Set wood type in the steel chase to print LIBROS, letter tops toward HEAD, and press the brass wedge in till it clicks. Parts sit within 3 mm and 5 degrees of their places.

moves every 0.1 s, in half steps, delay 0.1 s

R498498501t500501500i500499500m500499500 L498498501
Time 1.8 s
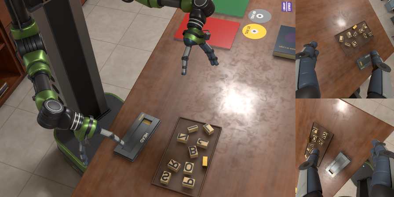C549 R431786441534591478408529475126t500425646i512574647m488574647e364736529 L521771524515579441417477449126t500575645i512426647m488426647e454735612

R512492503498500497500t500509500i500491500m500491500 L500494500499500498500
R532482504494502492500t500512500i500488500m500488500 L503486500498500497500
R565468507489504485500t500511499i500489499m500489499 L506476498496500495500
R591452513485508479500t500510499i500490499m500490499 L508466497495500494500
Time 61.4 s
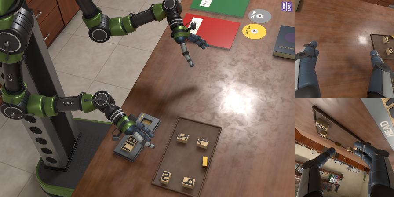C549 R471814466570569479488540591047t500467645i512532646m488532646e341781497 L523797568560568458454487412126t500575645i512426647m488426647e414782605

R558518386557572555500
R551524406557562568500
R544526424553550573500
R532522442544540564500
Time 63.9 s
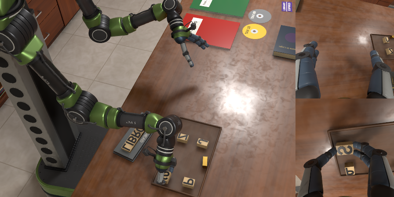C549 R484828439500600500538500593037t500473645i512527646m488527646e408776483 L523797568560569458454487412126t500575645i512426647m488426647e414783605

R471450558465466439500t500504499i500496499m500496499
R462454580454454420500t500503499i500497499m500497499
R453458598444444412500t500502500i500498500m500498500
R449462614439438413500
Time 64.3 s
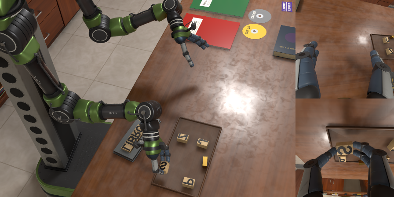C549 R481819447531594485523508597038t500472645i512527646m488527646e385784493 L523797568560569458454487412126t500575645i512426647m488426647e414783605

R447470635441428432500t500504499m500497499
R444482652445420458500i500497499m500497499
R447496655456418500500t500503499i500498499m500498499
R452508646464422536500t500502500
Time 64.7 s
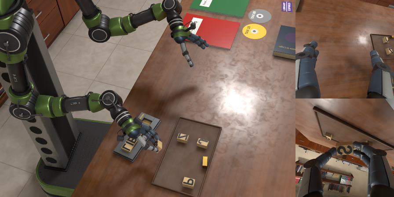C549 R473813468572565478493539592039t500472645i512528647m488528646e346782497 L523796568560568458454487412126t500575645i512426647m488426647e414782605

R462516624474432563500t500503500i500497500m500497500
R469522604480440578500t500505499i500495499m500495499
R476528589485446585500t500506499
R480530581489452587500t500505499i500496499m500496499
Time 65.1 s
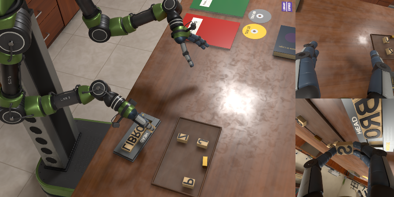C549 R466816490557582492446544572039t500472645i512528647m488528646e340780491 L523797568560569458454487412126t500575645i512426647m488426647e414782605

R483530569492460577500t500503499i500497499m500497499
R486528552493468562500i500498500m500498500
R491518531497480540500t500502500
R495508514t500503500
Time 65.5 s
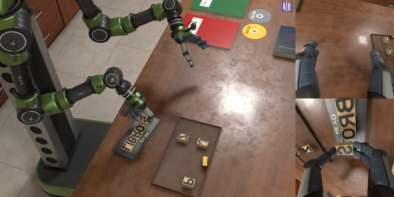C549 R463821502516599496417516553039t500472645i512528646m488528646e357784493 L523797568560569458454487412126t500575645i512426647m488426647e414782605

Rt500504499i500497499m500496499
hold
Rt500503499m500497499
R500500500t500502500m500498500
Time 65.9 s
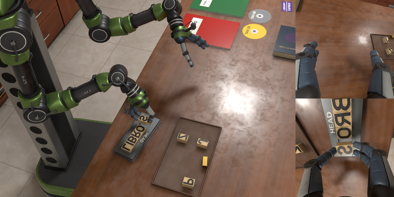C549 R462822504507600496414509550038t500472645i512528646m488527646e360784494 L523797568560568458454487412126t500575645i512426647m488426647e414782605

R500510500498500501500t500504500m500497500
R500518500496502501500t500505499i500496499
R498522501i500497500
R498520501t500503499
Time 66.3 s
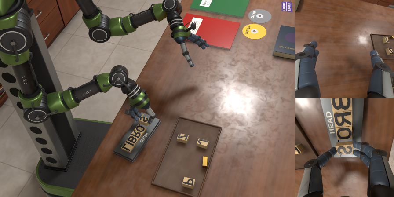C549 R462825504507600495414509550038t500472646i512527646m488528647e361785494 L523797568560568458454487412126t500575645i512426647m488426647e414782605

R497514500i500498500
R497510500t500501500m500498500
R496504501
R496502501
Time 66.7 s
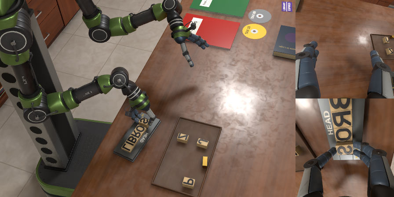C549 R462827504507600494414509550039t500472645i512528647m488528647e360784494 L523797568560568458454487412126t500575645i512426647m488426647e414782605

R497504500502500503500i500499500
R500506500506500508500
R502508496508500511500t500501500
R501508494507500513500
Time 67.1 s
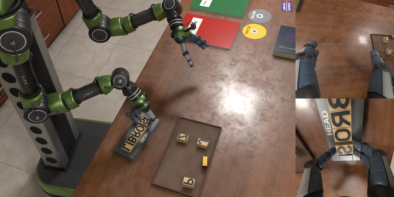C549 R462828504504600496414506550039t500471646i512528647m488528647e361785494 L523797568560568458454487412126t500575645i512426647m488426647e414782605

R499506491m500499500
R497502492m500499499
R495500494
hold
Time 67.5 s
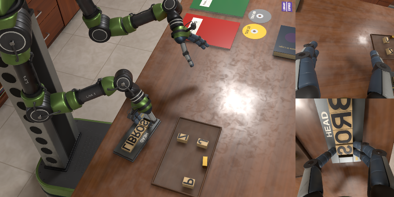C549 R462829503499600498414500550040t500471646i512528647m488528647e363785495 L523797568560568458454487412126t500575645i512426647m488426647e414782605

hold
Rt500502500
Rt500503499i500498499m500498500
Rt500502500
Rt500501500i500499500m500499500
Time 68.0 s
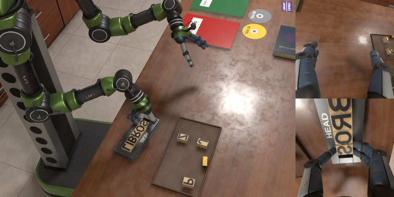C549 R462829503500600498414501550039t500471646i512528647m488528647e363785495 L523797568560568458454487412126t500575645i512426647m488426647e414782605

Rt500499500i500501500m500501500
Rt500497500i500503500m500503500
Rt500496500i500504500m500504500
hold
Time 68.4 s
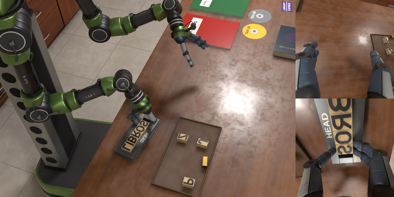C549 R462829503500600498414501550043t500469646i512530647m488529647e363785495 L523797568560568458454487412126t500575645i512426647m488426647e414782605

Rm500503500
Rt500499500
R499496498
R500480497500502497500
R505464494500504490500i500501500m500499500
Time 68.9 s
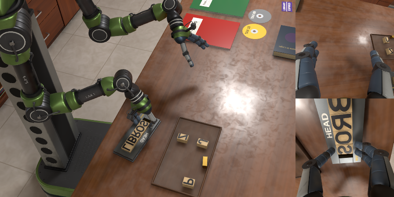C549 R462829503500600498414501550048t500467646i512532647m488533647e363785495 L523797568560568458454487412126t500575645i512426647m488426647e414782605

R517454483503512466500
R531456468505522442500
R546460454507530418500
R557460446507536408500
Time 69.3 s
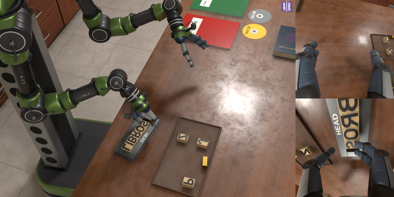C549 R466822499521598499420518558048t500467646i512532647m488532647e358784494 L523797568560568458454487412126t500575645i512426647m488426647e414782605

R565464443510538409500
R571470441512538415500i500499500
R585476433518540425500
R601480422524544438500
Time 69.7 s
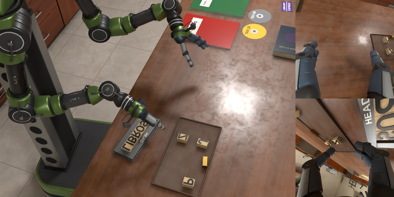C549 R479815489566575493454548575048t500467646i512532647m488532647e348782493 L523797568560568458454487412126t500575645i512426647m488426647e414782605

R616486411531548465500
R623494404536552496500
R624506402542554531500
R617516410546552560500
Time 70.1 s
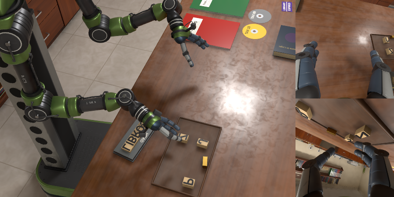C549 R498813473576563485486538591048t500467646i512532647m488532647e363785496 L523797568560568458454487412126t500575645i512426647m488426647e414782605

R605522424544546577500
R589522438541538584500
R569518452534532577500
R553516461525526566500
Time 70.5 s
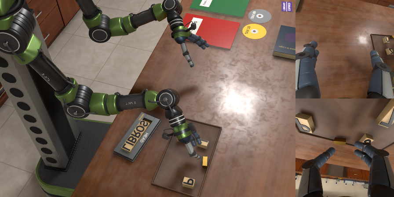C549 R516819460538592490502510599048t500467646i512532647m488532647e404778493 L523797568560569459454487412126t500575645i512426647m488426647e414782605

R536514471516520550500
R525514480511514536500
R512510489505508521500
R504504495
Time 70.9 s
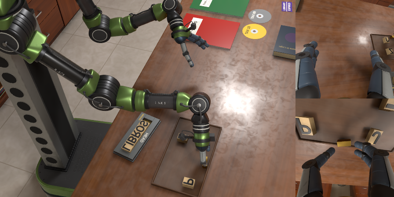C549 R522822455509600498512501599048t500467646i512532647m488532647e432761487 L523797568560569458454487412126t500575645i512426647m488426647e414783605

hold
R497498500500500500500
hold
hold
hold
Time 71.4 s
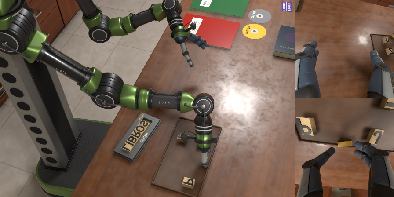C549 R522822454506600498513501599048t500467646i512532647m488532647e436757486 L523797568560568458454487412126t500575645i512426647m488426647e414783605

hold
hold
R496496501
hold
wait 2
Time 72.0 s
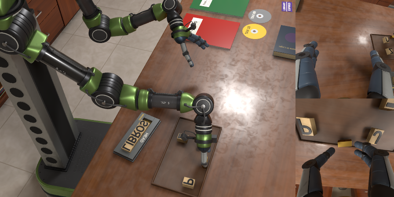C549 R522822455506600498513501599048t500467646i512532647m488532647e435757486 L523797568560568458454487412126t500575645i512426647m488426647e414783605

R500514500503500508500
R500528500505502514500
R500534500
R497532500
R496524501
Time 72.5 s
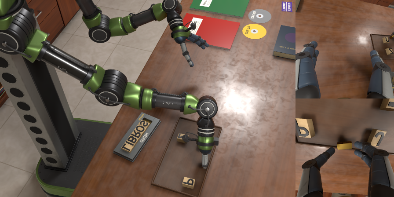C549 R522826455501600500513500599048t500467646i512532647m488532647e441751485 L523797568560568458454487412126t500575645i512426647m488426647e414783605

R496516501t500505500i500496500m500496500
Rt500506500i500495500m500495500
R497502500t500501500i500499500m500499500
Rt500507498i500495499m500495499
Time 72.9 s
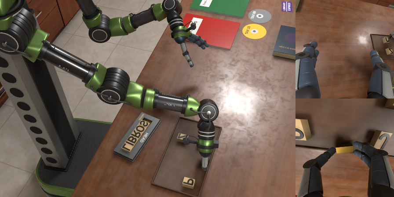C549 R522830455500600500514500599042t500470646i512529647m488529647e442750485 L523797568560568458454487412126t500575645i512426647m488426647e414783605

R497496500t500511496i500492498m500492498
R497480500t500513496i500490498m500490498
R497464502499498498500t500511497
R490452507497494490500t500510498i500490498
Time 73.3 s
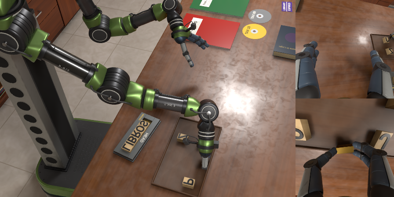C549 R522830455500600500514500599037t500473644i512528646m488527646e442750485 L523797568560569458454487412126t500575645i512426647m488426647e414783605

R479452515494490477500t500509498i500491498
R466458525490486463500m500492498
R455464533484482450500t500508498i500492498m500493498
R445468543478476439500i500493498
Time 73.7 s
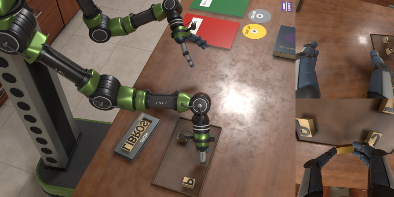C549 R520822456511599497509502600036t500473645i512527646m488527646e430763488 L523797568560569458454487412126t500575645i512426647m488426647e414783605

R433470554472470427500m500494499
R419470566466462419500t500507499
R400470580459456416500
R386472595456450426500
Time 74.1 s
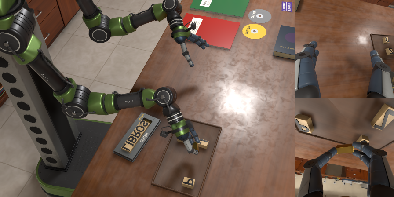C549 R511817465550586487496517598037t500473645i512527646m488527646e396781495 L523797568560568458454487412126t500575645i512426647m488426647e414783605

R377480609456444450500i500494499
R377490614460442482500t500507498m500495499
R384504609466444517500t500506499i500495499
R394514599471448546500
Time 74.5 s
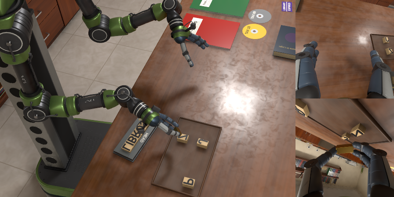C549 R494812479577562487480543588037t500473645i512527646m488527646e358784496 L523796568560568458454487412126t500575645i512426647m488426647e414782605

R407520590476452569500t500505499m500495499
R420524580478456582500i500495499m500496499
R432528574483460589500t500505499
R443532564486464587500i500496499
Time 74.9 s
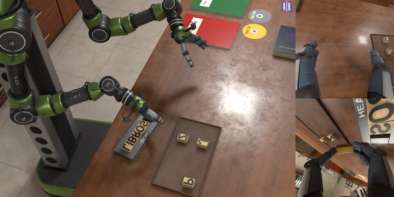C549 R475816498555583496440543568037t500472645i512527646m488527647e350783492 L523797568560568458454487412126t500575645i512426647m488426647e414782605

R456530552490470574500t500504499
R467526536491476556500
R481516521496486532500
R490508510499494516500
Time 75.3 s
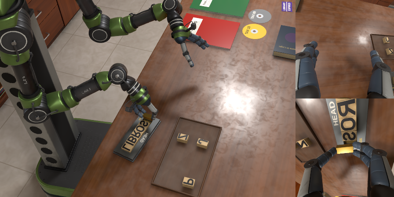C549 R466821507514599496416514552038t500472645i512527646m488527647e362785494 L523797568560569458454487412126t500575645i512426647m488426647e414782605

Rt500506499i500495499
R497498500
hold
R499500498
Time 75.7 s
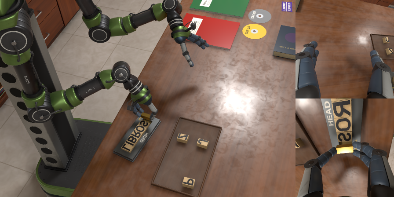C549 R465822508507600496414508550037t500472645i512527646m488527647e364785495 L523797568560568458454487412126t500575645i512426647m488426647e414782605

R499510498503504498500
R496518498506506495500t500504499i500496499
R496522498
R496518498
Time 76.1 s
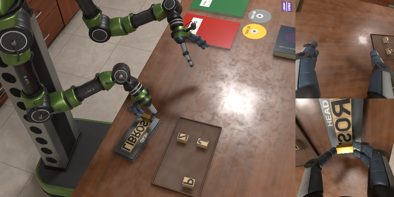C549 R464825508509600498415508552038t500472645i512527646m488527647e363785495 L523797568560568458454487412126t500575645i512426647m488426647e414782605

R500512500
R498508501t500505499
R497504502
R494502502
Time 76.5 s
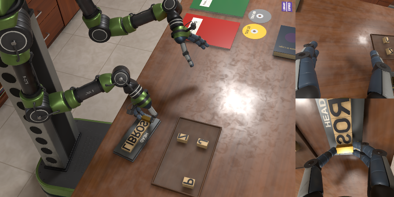C549 R465827508509600498415509552038t500472645i512527646m488527647e362785495 L523797568560568458454487412126t500575645i512426647m488426647e414782605

R496504501502500503500
R499506498506500508500
R503510498507500513500
R503508498507500513500
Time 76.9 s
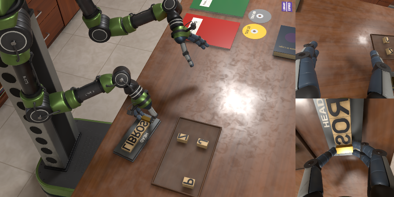C549 R464828508507600500415505552038t500472646i512527646m488526646e362785495 L523797568560568458454487412126t500575645i512426647m488426647e414782605

R502504499
R499500498
hold
hold
hold
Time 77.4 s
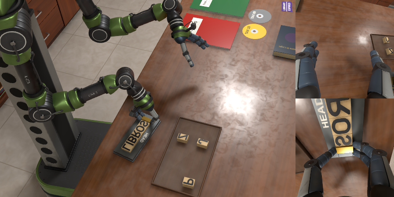C549 R465829508502600502415500552038t500472646i512527646m488527646e365785496 L523797568560568458454487412126t500575645i512426647m488426647e414782605

hold
Rt500503500i500498500m500498500
Rt500499500i500499500m500499500
Rt500498500i500501500m500501500
Rt500497500i500503500m500503500
Rt500497500i500504500m500504500
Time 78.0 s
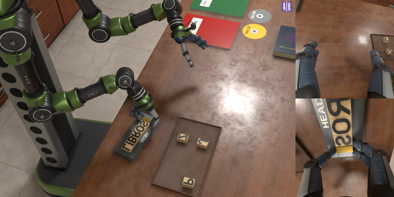C549 R465829508502600503415500552041t500470646i512528646m488528647e365785496 L523797568560568458454487412126t500575645i512426647m488426647e414782605

Ri500503500
Rt500498500m500502500
hold
R497492500m500501500
R497478500i500501500
R492468503503500508500
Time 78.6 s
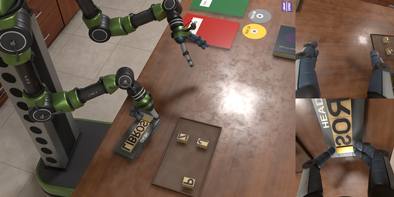C549 R465829508502600502415500552047t500467646i512531646m488531647e365785496 L523797568560568458454487412126t500575645i512426647m488426647e414782605

R483468510509500519500
R473476517514500529500
R466486522516500535500
R472496520513498532500
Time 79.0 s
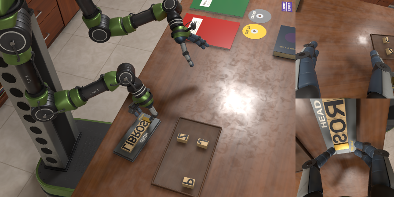C549 R462824509494600507415491552047t500467646i512532646m488532647e368785496 L523797568560568458454487412126t500575645i512426647m488426647e414782605

R482506513
R492514503
R496516501
R497518500
